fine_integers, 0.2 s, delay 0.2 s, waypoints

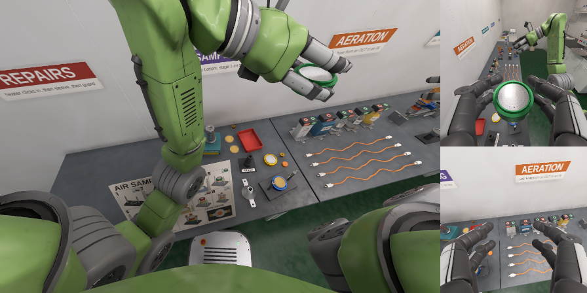R 449 -557 524, 81 11 -58, 14 -99 0, 67, tips 18 -41 147, 18 41 147, -18 41 146, -18 -42 146. L 357 -165 613, 23 -90 -38, -97 -25 0, 40, tips 18 30 146, 18 -26 146, -18 -42 147, -18 41 147. Base. Camera 104 -6 739, 57 2 -82, 3 -100 -1
44865,-55737,52433,-27263,-1930,-14164,6652,1842,-4126,14656,1842,4126,14656,-1842,4130,14646,-1842,-4163,14642,35727,-16525,61266,17026,-13247,11474,4023,1842,2979,14591,1842,-2644,14606,-1842,-4181,14660,-1842,4127,14667,0,0,0

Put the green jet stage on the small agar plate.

44934,-55435,52531,-27288,-1935,-14161,6626,1842,-4105,14693,1842,4103,14688,-1842,4152,14644,-1842,-4172,14636,35809,-16091,61307,16982,-13187,11529,3986,1842,2996,14598,1842,-2612,14614,-1842,-3426,14650,-1842,3382,14651,0,0,0
